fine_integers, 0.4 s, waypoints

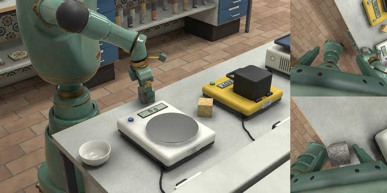R 401 -291 30, 15 8 -98, 44 -90 -1, 84. L 474 -25 343, 0 0 -100, 0 -100 0, 110. Camera 569 -1511 745, -12 85 -51, 99 12 -3
40124,-29084,3011,-30058,-6886,-2585,8413,47449,-2538,34333,-31408,-10,10,11000

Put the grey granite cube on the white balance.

40129,-29080,3011,-30021,-6821,-2756,4413,47437,-2536,34333,-31416,-9,12,11000
